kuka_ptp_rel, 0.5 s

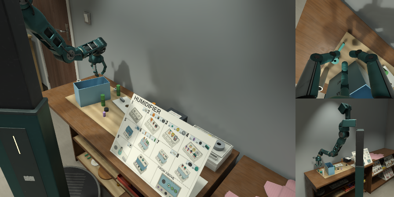R joints 32 27 67 39 -85 94, 528 -200 114, 9 -7 -99, -62 -78 0, 29, tips 0 -23 152, 19 11 152, -19 11 152. Torso joints 789. Base. Camera -820 -513 752, 85 -3 -52, 0 -100 5

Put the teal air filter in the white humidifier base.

PTP_REL {A1 -1.39, A2 1.94, A3 -12.87, A4 0.31, A5 11.00, A6 -1.40}
GRIP(28.7)
